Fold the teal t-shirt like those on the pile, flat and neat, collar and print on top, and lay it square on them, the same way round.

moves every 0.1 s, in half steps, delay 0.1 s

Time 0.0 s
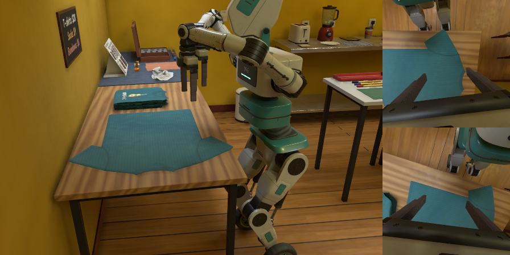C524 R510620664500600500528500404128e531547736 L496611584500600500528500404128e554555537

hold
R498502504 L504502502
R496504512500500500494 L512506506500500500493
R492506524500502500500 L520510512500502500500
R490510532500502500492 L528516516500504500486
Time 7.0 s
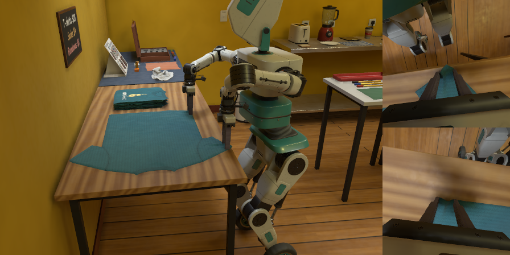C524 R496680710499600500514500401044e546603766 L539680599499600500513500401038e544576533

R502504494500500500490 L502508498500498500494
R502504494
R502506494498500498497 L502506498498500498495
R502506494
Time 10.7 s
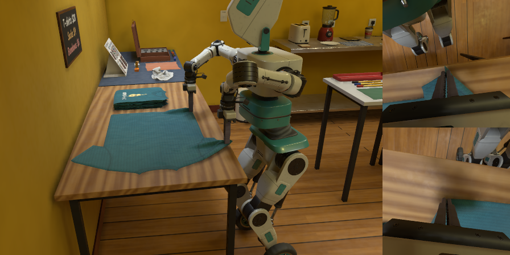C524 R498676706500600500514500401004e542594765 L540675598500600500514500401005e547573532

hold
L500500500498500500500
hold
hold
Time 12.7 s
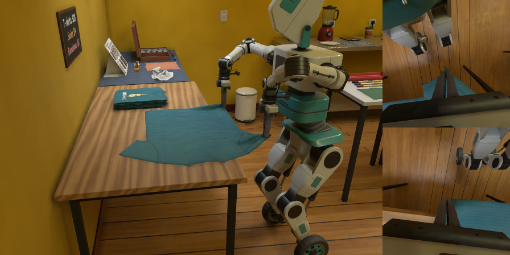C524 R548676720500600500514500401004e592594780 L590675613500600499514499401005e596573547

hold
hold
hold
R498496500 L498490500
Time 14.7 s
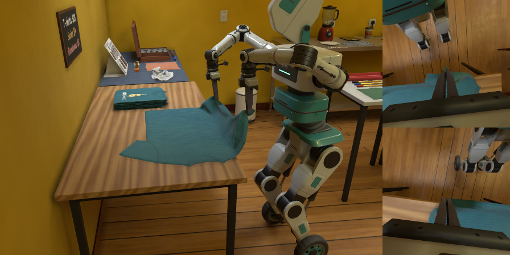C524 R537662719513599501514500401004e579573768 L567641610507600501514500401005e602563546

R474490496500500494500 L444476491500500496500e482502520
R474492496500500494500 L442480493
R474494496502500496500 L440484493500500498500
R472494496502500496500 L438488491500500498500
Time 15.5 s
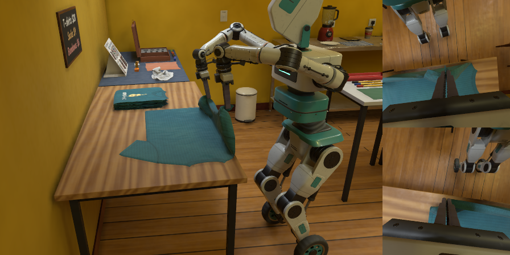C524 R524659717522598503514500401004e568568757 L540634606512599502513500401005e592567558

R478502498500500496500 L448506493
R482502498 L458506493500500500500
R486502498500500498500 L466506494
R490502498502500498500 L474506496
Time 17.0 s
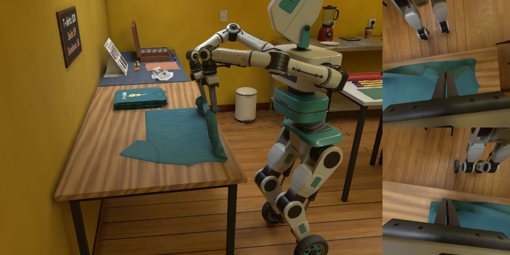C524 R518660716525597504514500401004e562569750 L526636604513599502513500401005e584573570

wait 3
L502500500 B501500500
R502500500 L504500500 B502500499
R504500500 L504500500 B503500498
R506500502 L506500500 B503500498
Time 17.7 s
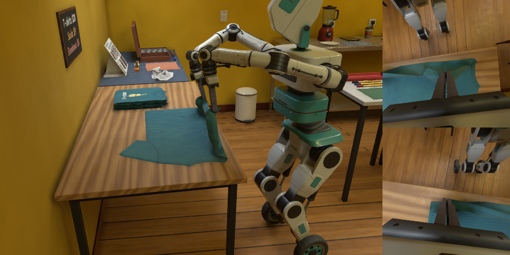C524 R518660716525597504514500401004e562569750 L526636604513599502513500401005e584573569

R508500500 L510500500500498498500 B504500497
R508500498 L514500498e508490492 B506500496
R510500500500498498500 L516500498 B507500495
R512500500 L516500498500498500500 B508500495
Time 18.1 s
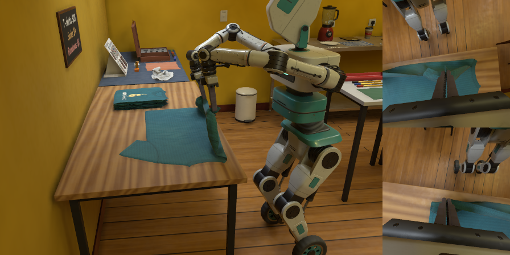C524 R519660717525597503513500401004e562569751 L525636605514599502513500401005e582572568

R512500498500498500500 L518498497 B508500495
R512500496 L522498497500498500500 B509500494
R516500495500498500500 L524500495 B510500493
R516500495 L526500497500498500500 B511500492
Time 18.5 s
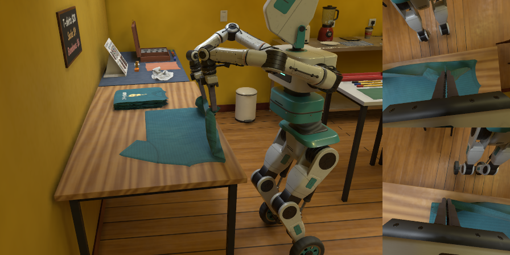C524 R519660717525597503513500401004e561568752 L525636605514599502513500401005e580570564

R516500495500496500500 L528500495500496500500 B512500492
R518500493 L530500494 B513500492
R520500493500498500500 L530500492500498498500 B513500491
R520500493500496500500 L532500494500496498500 B514500490
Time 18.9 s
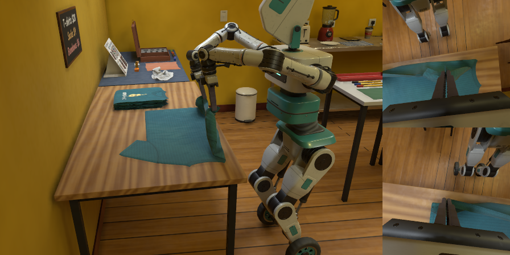C524 R519660717525597503513500401004e560568755 L525636606513599502512500401005e575568558

R520500493 L534500496 B514500490
R519500490500496498500 L536500493500496500500 B515499490
R521500490500496498500 L537500491 B515499490
R521500490500496500500 L537498490502496500500 B516500489
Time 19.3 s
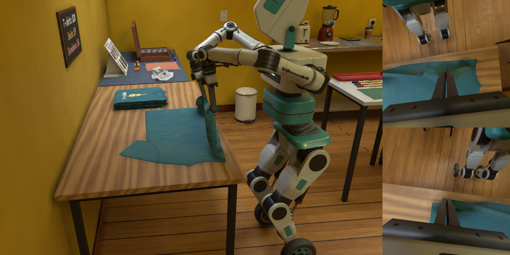C524 R520660718526597503512500401004e559567757 L525636606514599501512500401005e570567553

R523500490500496500500 L537500490502496498500 B516500489
R523500487502496500500 L539500488500496498500e521488475 B517500489
R523500489502496500500 L539500489500496500500 B517500489
R523500491500496500500 L541500491500494500500 B517500488
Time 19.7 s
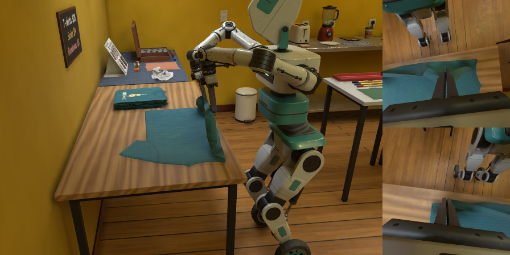C524 R520660718526597503512500401004e557566759 L525636606514599502512500401005e564566547

R523500491500496500500 L541500490 B517500488
R523500489500496498500 L539498490500496498500 B517500488
R522500488500494498500 L539500490500494498500 B517500489
R520500488 L541500489500494500500 B517500489
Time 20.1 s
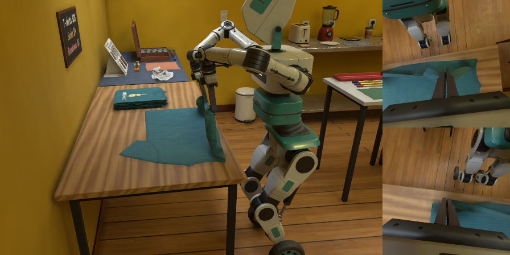C524 R520660718526596503512500401004e555566761 L525636606514599502512500401005e558564543

R522500488500496500500 L541498489500496500500 B517500488
R522500488500496500500 L539500491500496500500 B516499488
R520500490500496500500 L539500490500496498500e521492482 B516499489
R520500490500496500500 L539500490500496498500 B516500490
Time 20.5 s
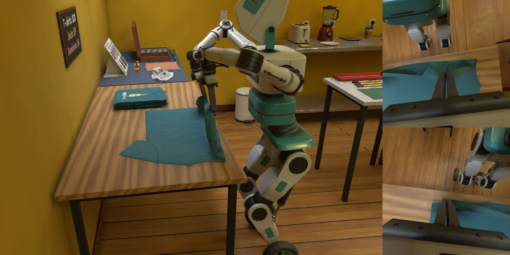C524 R520660718526597503512500401004e553565763 L525636606513599502512500401005e551564539

R520500488500494500500 L538500488500496500500 B516500490
R520500487 L536500486500496500500 B515500490
R518500490500496500500 L535498490500496500500 B514500490
R518500490500496500500 L533500492500496498500 B514500490
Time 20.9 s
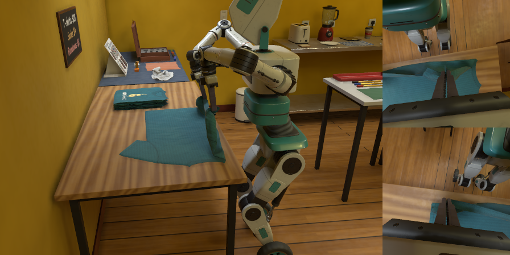C524 R520660717526597503512500401004e551565764 L525636605513599502512500401005e546563535

R516498490500496500500 L533500492500496498500 B514500491
R514500490500496500500 L531500490500496500500 B513500491
R514500490500496500500 L529500492500496500500e517494487 B512500492
R514500492 L527500493 B511500492
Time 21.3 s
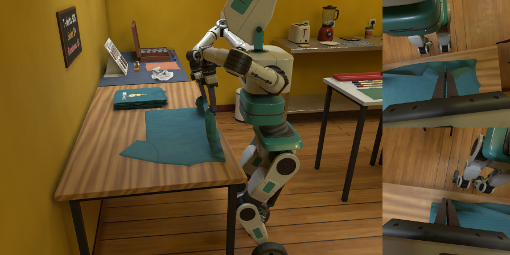C524 R519660717526597503512500401004e549564765 L525636605513599502512500401005e540564533

R512500492500498500500 L525500491499496498500 B510500493
R512500492499496498500 L523500492 B509500494
R510498493 L521498494500498500500 B508500494
R508500493500498500500 L519500494500498500500 B508500495
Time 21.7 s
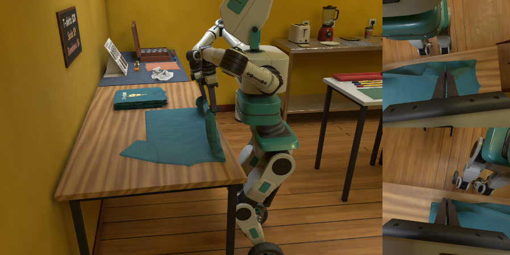C524 R519660717526597503513500401004e547564766 L525636605514599502512500401005e536563531

R507500496500498500500 L517500495 B507500496
R507500496500498500500 L513500496500498500500 B506500496
R505500496500498500500 L511500497 B504500496
R503500497 L510500497500498500500 B503500497
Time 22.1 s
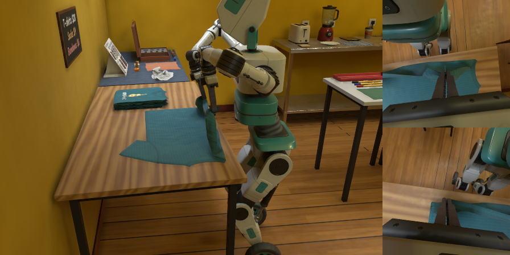C524 R519660716526597503513500401004e546563766 L525636605514599502513500401005e533563530

R501500496500498500500 L507500496 B503500499
R501500496 L505500496500498500500
B501500500
R500500500
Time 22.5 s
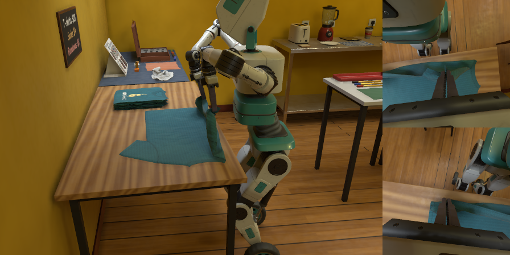C524 R518660716526597503514500401004e544563766 L525636604514599502514500401005e533564530

hold
hold
R499500498 L501500497
hold
hold
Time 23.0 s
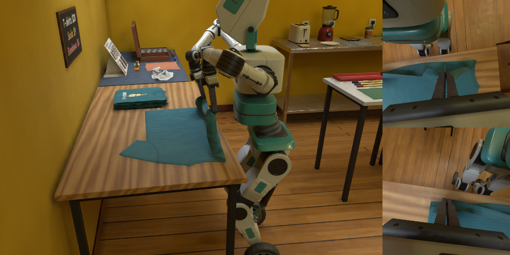C524 R518660716526597503514500401004e544563766 L526636604514599502514500401005e533564529

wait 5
R500502500499500498500 L500504500501500497500
R500504500501500496500 L500508500500500494500
R498504501503500495500 L497512499501500489500
R498506501502500493500 L496516499502500485500
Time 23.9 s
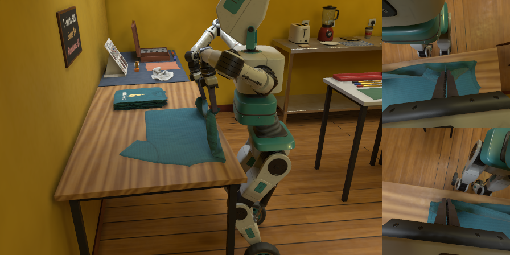C524 R518661716528596503513500401004e543563766 L526637604517599502514500401005e532565529

R500510500501500491500 L496518499503500482500
R498510501501500489500 L494522500502500480500
R498510501500500487500 L494522500502500480500
R500510500503500489500 L494522500502500480500
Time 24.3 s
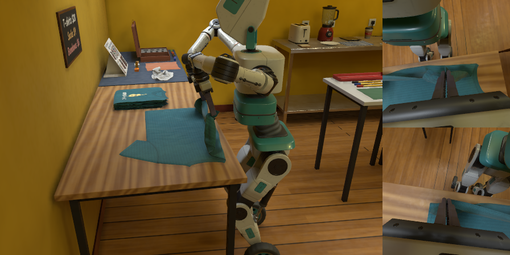C524 R518662716535594504513500401004e539563763 L524641604531595504514500401005e529569530

R500510500503500489500 L494522500502500479500
R498510501501500489500 L491524499504500478500
R498512501501500489500 L491522499504500480500
R498512501503500489500 L491522499502500480500e481518512
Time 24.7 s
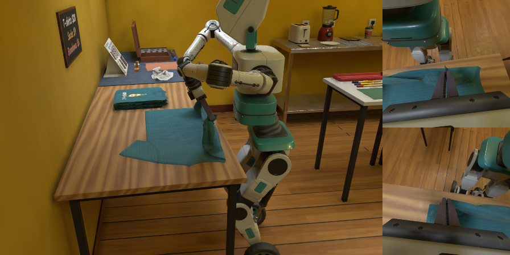C524 R518664716542591505513500401004e533564760 L523646604544590506514500401005e524575532

R498510501503500489500 L489522497502500480500e478518517
R498510501501500489500 L487522498502500480500
R500510500501500489500 L487522498502500479500
R501510502503500489500 L489520497502500479500
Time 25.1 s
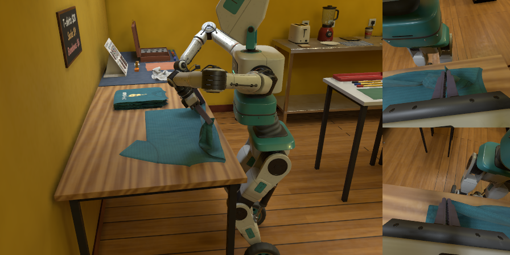C524 R517667716551586506513500401004e528567756 L520651603559580508513500401005e519579535

R499510503503500489500 L489518497503500482500
R500508500501500491500 L489516499504500486500
R500506500500500494500 L491512499501500489500
R498504501501500496500 L494506500500500494500
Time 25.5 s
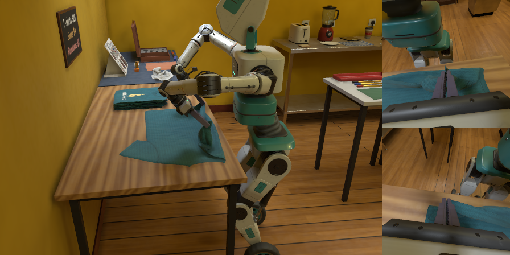C524 R517669716557582508513500401004e523569753 L518655603569571510513500401005e515585538

L497502499
L499502498499500498500
hold
L501500502500500500500
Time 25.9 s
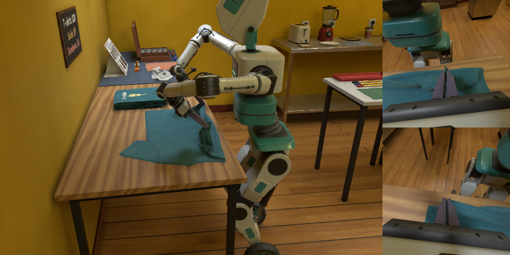C524 R517669716558581508513500401004e522570752 L517656603571569509513500401005e514587540

hold
hold
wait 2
R502498499 L502496499
R502494499 L504490501
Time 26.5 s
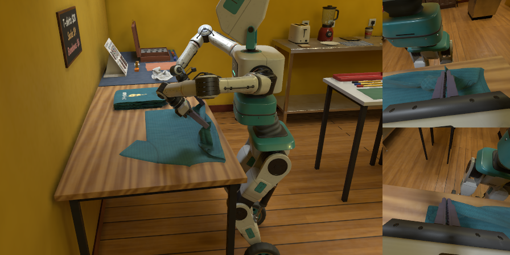C524 R517669716558581508513500401004e522570752 L517655603571570509513500401005e514587540

R503492501499500503500 L507484502501500502500
R503490501499500504500 L509478501499500504500
R504488501499500504500 L511474503499500504500e510478493
R506486500499500504500 L516472503499500504500e512474492
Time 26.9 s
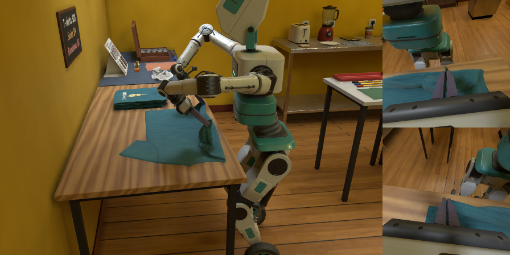C524 R517668716557582507513500401004e524569753 L519652603570571509514500401005e515585538

R507486502500500506500 L520468504500500506500
R509486501500500506500 L524466503500500506500
R511488501500500506500 L526470504500500506500
R513490502500500506500 L527476506500500506500
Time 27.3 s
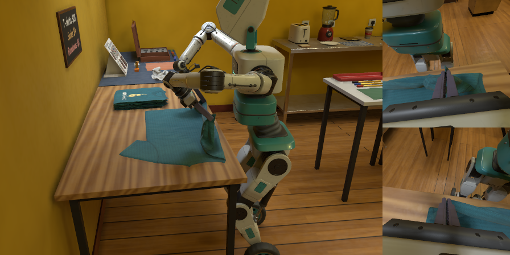C524 R519665716553585507513500401004e528566756 L523645604567574509513500401005e518580536

R513494502500500506500 L529482506499500504500
R513498502500500506500 L533484504499500504500
R515500502500500506500 L537488505499500504500
R518500503498500507500 L542490506499500504500
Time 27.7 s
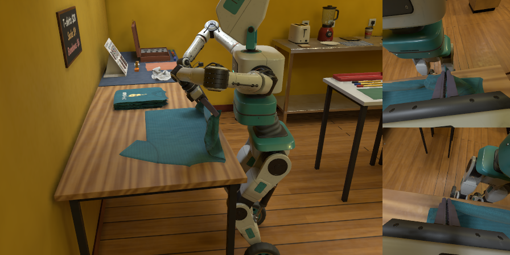C524 R522663717549587507513500401004e532565759 L529641605563577509513500401005e521577533

R520502504500500506500 L542490508499500504500e514484491
R522502504500500506500 L542492508500500506500e515482493
R520502502500500506500 L537496505
R518502503499500504500 L535500504501500502500
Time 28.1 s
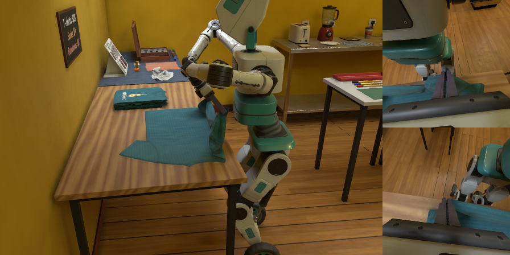C524 R526664718544590506513500401004e538564763 L539639607559580508513500401005e525574531

R518506503 L530508503501500502500
R518510503 L528514502
R516514503 L528520502
R515516502 L526526502
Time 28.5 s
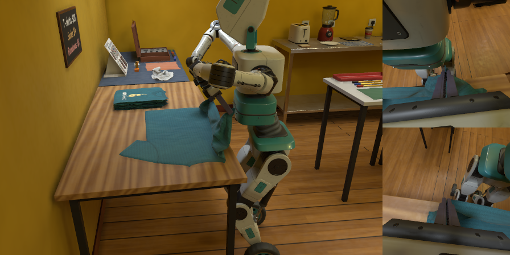C524 R530665718542591506513500401004e541565765 L546641607558581508513501401005e526574530

R513516502 L519528500
R509516503 L513528500e496504501
R509516501 L510528499
R507516502 L508528500
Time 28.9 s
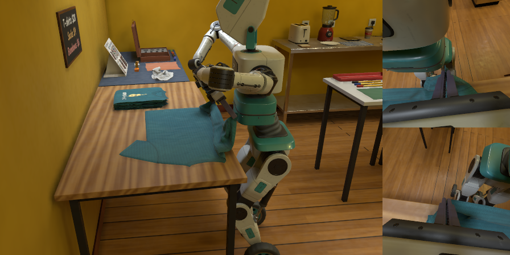C524 R533669719542590506513500401004e541567766 L550647607558581508513501401005e525576530

R505514503 L506528500
R504512501 L506524500
R503510501 L504520499
R501508502 L502518499
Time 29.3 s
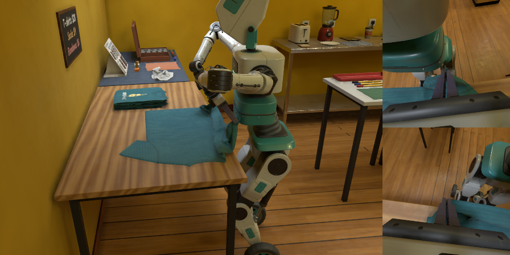C524 R534672719542590506513500401004e540568766 L552652607558581508513501401005e524579530

R500506500 L500514500
R500506500 L500510500
hold
L500502500
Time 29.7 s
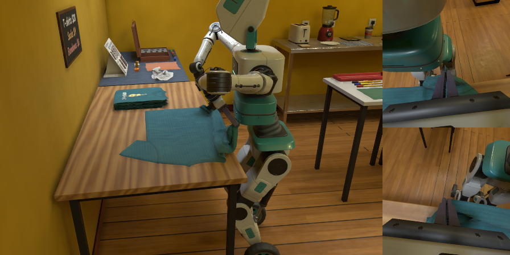C524 R534673719542590506514500401004e539568766 L552656607558581508513501401005e523580530

hold
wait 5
L502500499
hold
hold
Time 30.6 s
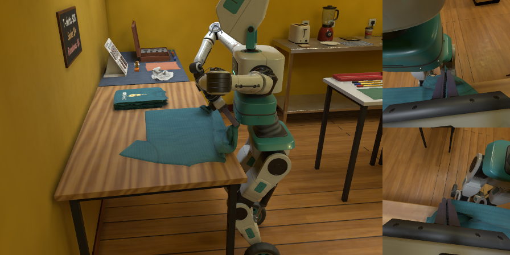C524 R534673719542590506513500401004e539568766 L552656607558581508513501401005e523580530

hold
L498500501
R498500501 L496500501 B499500500
R494500500 L494500500 B497500500
R490500501 L492500500 B495500500
R487500500 L487500500 B494500500
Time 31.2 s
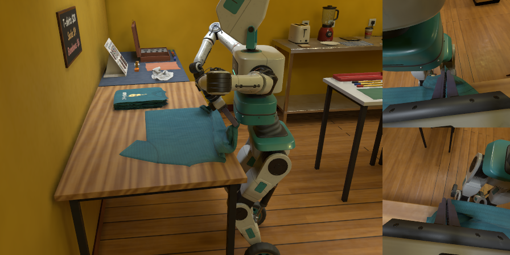C524 R534673719542590506513500401004e539568766 L552656607558581508513501401005e524581530

R485500500 L485500500 B492500500
R481500500 L483500499 B491500500
R481498500 L481500500 B490500500
R477500501 L477500501e496494508 B489500500
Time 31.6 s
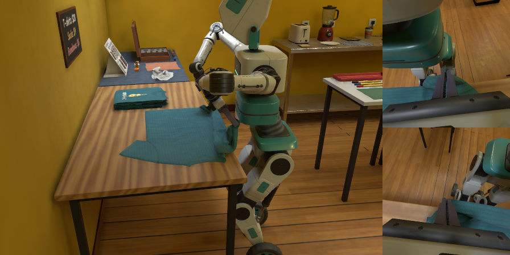C524 R534673719542590506513500401004e541568765 L552656607558581508513501401005e526581531

R475500501 L475500500 B487500500
R473500500 L473498500 B486500500
R472500498 L473500500 B486500500
R470500499 L469500501 B485500500
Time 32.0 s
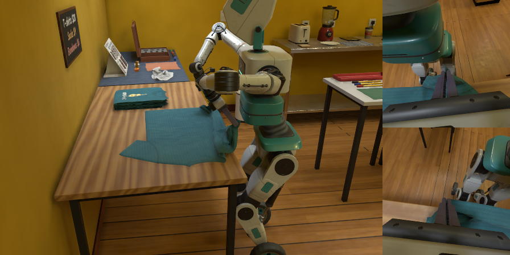C524 R534673719542590506513500401004e544568763 L552656607558581508513501401005e531580532

R467500502 L468500499 B485500500
R469500501 L470500499 B484500500
R468500499 L468500499 B484500500
R466500500 L466500500 B483500500
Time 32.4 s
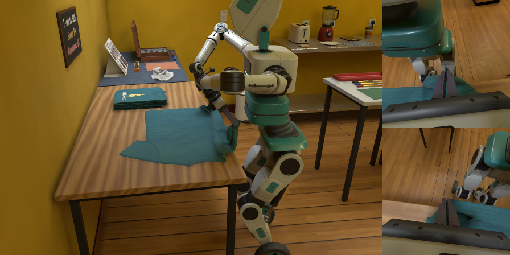C524 R534673719542590506513500401004e547569760 L552656607558581509513501401005e536581533

R466500500 L466500500e491496511 B483500500
R468500499 L468500499e491496511 B484500500
R469500501 L468500499e491500511 B485500500
R469502501 L469502501e491500511 B485500500
